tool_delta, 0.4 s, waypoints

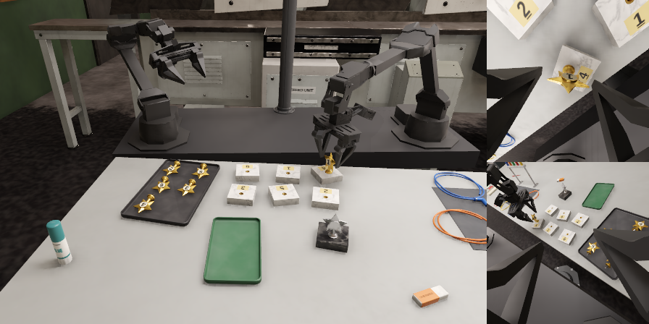R -139 271 957, 56 55 -61, -77 8 -63, 66. L 233 459 841, 0 100 -1, -41 0 91, 66. Camera 526, 0 49 87, 100 0 0

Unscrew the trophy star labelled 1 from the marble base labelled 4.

R500500500500500500500 L500500500500500582500
